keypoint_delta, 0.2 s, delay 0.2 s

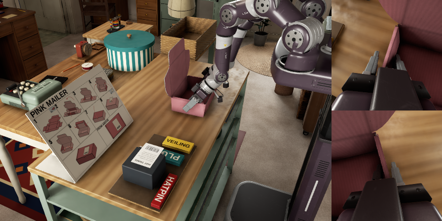R 184 799 1436, -46 78 42, 48 -18 86, 27. L 97 785 1202, -65 76 -1, 21 19 96, 44. Base. Camera 1689, 0 56 83, 100 0 0

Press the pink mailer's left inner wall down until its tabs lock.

R500503498500494512493496498 L498507500498496485504502516
